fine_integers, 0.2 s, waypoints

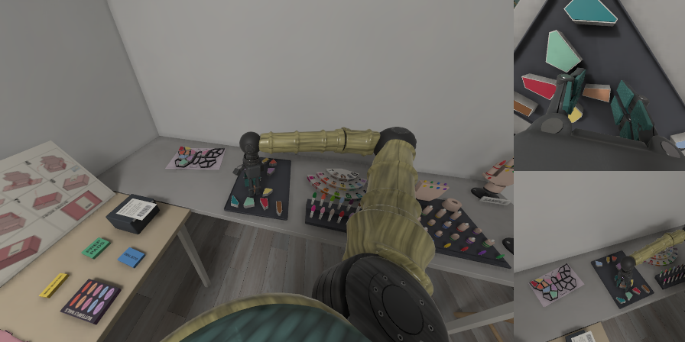R 579 -393 835, 0 0 -100, 95 -32 0, 57. Base. Head -39 39. Camera 118 -55 1389, 61 -49 -62, -62 -78 0
57863,-39293,83500,25492,18318,-3,5661,0,0,0,-6722,6741

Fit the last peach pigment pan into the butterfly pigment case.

57785,-39337,83081,25489,18314,9,5662,-6,0,-1,-6705,6741
